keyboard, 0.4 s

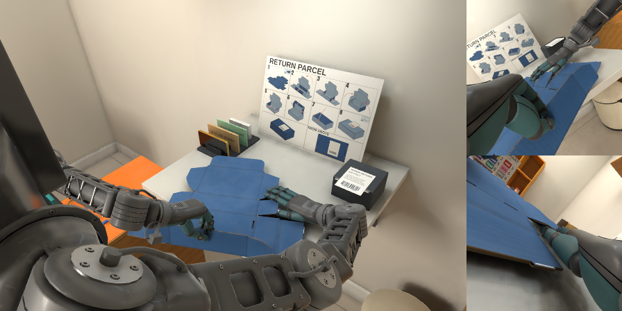R 113 743 686, -26 88 39, -64 -46 62, 34, tips 57 101 79, 26 146 94, 4 154 101, -17 144 98. L -123 654 571, 26 96 6, -75 24 -61, 0, tips 21 -41 123, 19 -57 125, 5 -50 122, -12 -49 119. Base. Camera 1525, -4 58 81, 100 8 0

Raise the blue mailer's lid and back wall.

R> x16 thumb -1 2 -2 index 0 0 1 L> d2 f3 w3 i1 q1 z4 thumb 0 5 0 index 0 -4 0 middle 0 -4 -1 ring 0 -5 0
